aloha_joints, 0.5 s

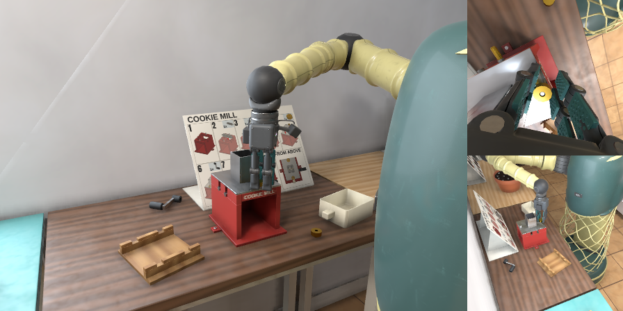R joints 110 47 77 138 100 81 -108, 484 -104 156, 1 0 -100, -29 96 0, 27. Torso joints 585. Base. Camera 116 598 469, 52 -80 -30, -84 -54 -1
[1.917, 0.821, 1.340, 2.402, 1.737, 1.418, -1.893, 0.24, 0.585, 0.000, 0.000, 0.000]

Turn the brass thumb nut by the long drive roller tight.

[1.967, 0.780, 1.291, 2.386, 1.759, 1.370, -0.886, 0.19, 0.584, 0.000, 0.000, 0.000]
